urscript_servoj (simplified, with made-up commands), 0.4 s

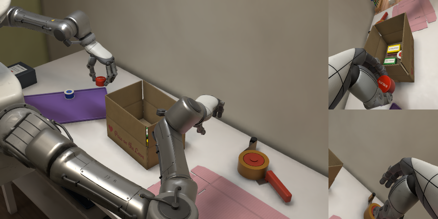R joints 28 81 -32 134 33 -45 57, 607 -293 273, 40 14 -91, 85 31 42, 54, tips 13 16 134, 25 85 135, 6 86 135, -12 87 131. L joints 63 78 -59 130 87 -56 12, 541 216 220, -8 6 -100, -56 83 9, 34, tips 14 -25 134, 25 -75 135, 6 -75 136, -11 -70 131. Torso joints 725. Base. Camera -207 -1058 1046, 54 64 -55, 77 -64 1
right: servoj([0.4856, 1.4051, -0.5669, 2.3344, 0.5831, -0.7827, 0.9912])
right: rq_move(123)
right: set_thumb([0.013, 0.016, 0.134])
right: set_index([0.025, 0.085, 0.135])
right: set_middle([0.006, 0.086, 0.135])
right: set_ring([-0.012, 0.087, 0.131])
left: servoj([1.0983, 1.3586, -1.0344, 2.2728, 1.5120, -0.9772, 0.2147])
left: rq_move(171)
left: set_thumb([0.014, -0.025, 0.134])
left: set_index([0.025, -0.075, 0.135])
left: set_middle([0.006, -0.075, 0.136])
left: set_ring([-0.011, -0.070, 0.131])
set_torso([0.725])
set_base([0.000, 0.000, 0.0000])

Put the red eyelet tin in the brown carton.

right: servoj([0.4808, 1.4053, -0.5650, 2.3348, 0.5802, -0.7788, 0.9925])
right: set_thumb([0.012, 0.016, 0.134])
right: set_index([0.025, 0.084, 0.135])
right: set_middle([0.006, 0.086, 0.136])
left: servoj([1.2543, 1.0479, -1.0461, 2.0940, 1.6928, -1.1115, -0.0463])
left: rq_move(208)
left: set_thumb([0.015, -0.035, 0.132])
left: set_index([0.024, -0.069, 0.134])
left: set_middle([0.006, -0.071, 0.135])
set_base([0.000, 0.000, -0.0002])
